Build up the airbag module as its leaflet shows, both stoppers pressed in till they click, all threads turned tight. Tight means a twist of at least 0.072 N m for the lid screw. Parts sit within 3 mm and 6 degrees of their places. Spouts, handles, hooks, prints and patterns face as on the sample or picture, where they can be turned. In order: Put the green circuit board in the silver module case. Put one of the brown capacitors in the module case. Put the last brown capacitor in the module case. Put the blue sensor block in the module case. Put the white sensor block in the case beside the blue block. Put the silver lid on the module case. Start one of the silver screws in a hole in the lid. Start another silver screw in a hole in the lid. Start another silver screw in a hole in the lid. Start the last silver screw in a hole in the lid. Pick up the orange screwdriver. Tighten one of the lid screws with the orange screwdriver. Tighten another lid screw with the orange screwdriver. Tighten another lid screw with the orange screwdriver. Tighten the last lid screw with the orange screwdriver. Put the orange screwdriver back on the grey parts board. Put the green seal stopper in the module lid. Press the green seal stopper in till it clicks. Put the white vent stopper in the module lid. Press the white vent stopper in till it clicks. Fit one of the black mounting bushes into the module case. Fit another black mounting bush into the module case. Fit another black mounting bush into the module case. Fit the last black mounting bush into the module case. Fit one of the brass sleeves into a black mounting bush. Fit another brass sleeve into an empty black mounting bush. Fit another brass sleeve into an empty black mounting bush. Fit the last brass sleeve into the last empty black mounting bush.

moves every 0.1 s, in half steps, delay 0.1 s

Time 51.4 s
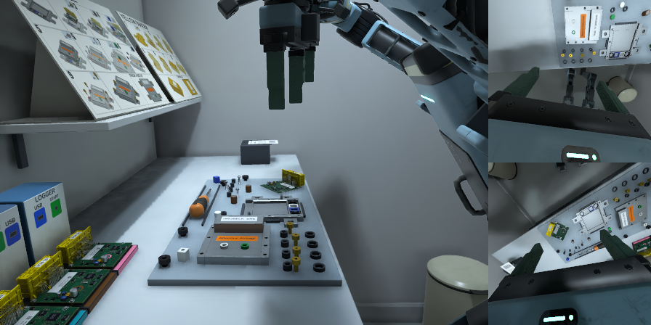C513 R536501457500600501464501407110e584464515 L515509382499600500535500594110e516472306

hold
B500498502
B501493507
B502487514
B503481521
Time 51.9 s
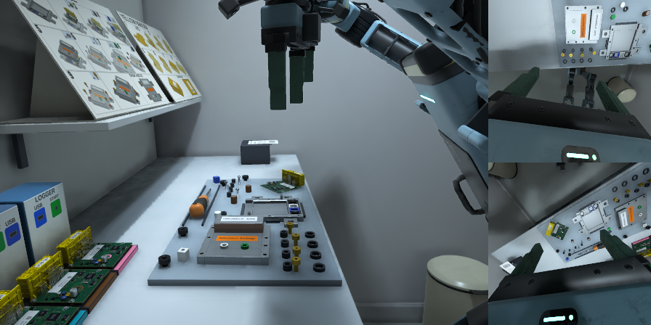C513 R535501457500600501465501406110e583464516 L515509382499600501534500594110e517472306

B504475527
B505471531
B505468534
B505467537
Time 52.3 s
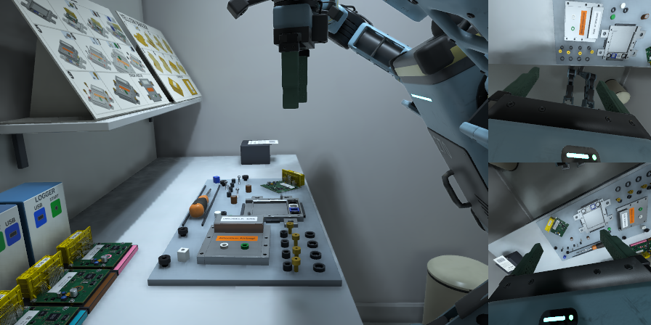C513 R532501461500600501474501404110e575464523 L519509384499600500526500597110e526472309

B506467537
B506468536
B505470532
B504474528
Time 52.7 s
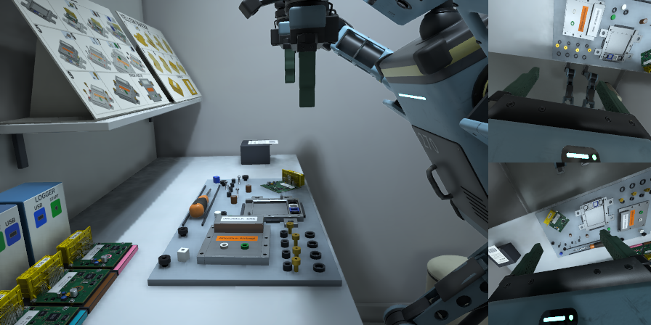C513 R528501466500600501485501401110e564464531 L523509387499600500515500599110e539472313

B503479524
B502484518
B501490511
hold
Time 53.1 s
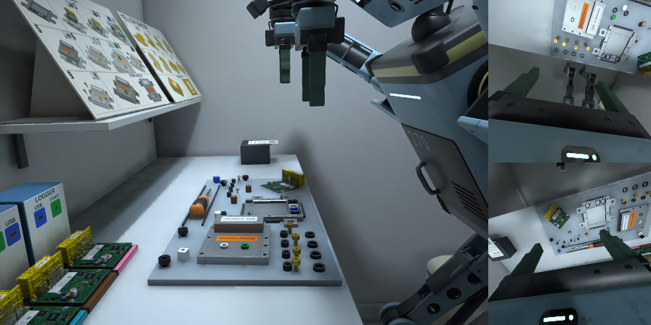C513 R525501468500600500491500400110e556464536 L526509390499600500508500600110e547472317

hold
hold
hold
hold
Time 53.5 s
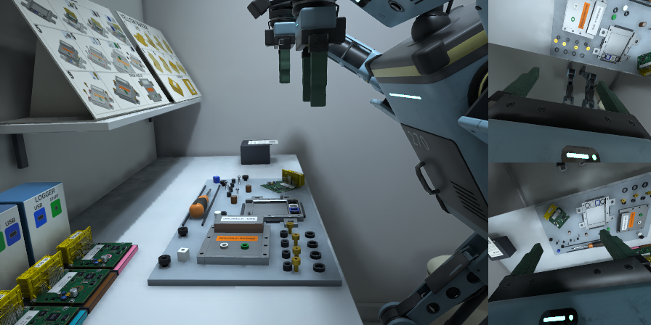C513 R525501467500600501491501400110e555464536 L526509389499600500508500600110e548472317

hold
hold
R500502500500504500475 L499502496
R503516507500524500500 L493514486
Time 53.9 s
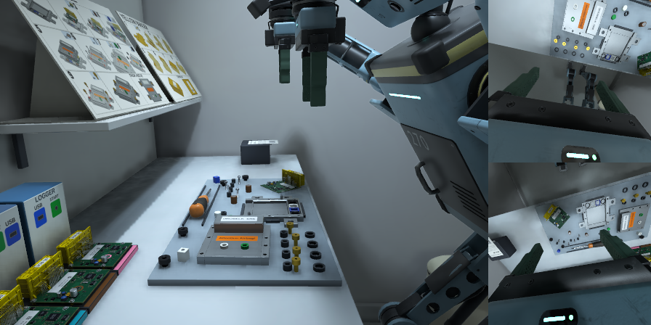C513 R525501468500600501491500400110e555464537 L526509389499600500508500600110e548472317

R506532515500548500500 L483530472
R509542518500562500500 L474546459
R510546520500568500500e508520527 L467558446
R510548522500572500500 L462564439
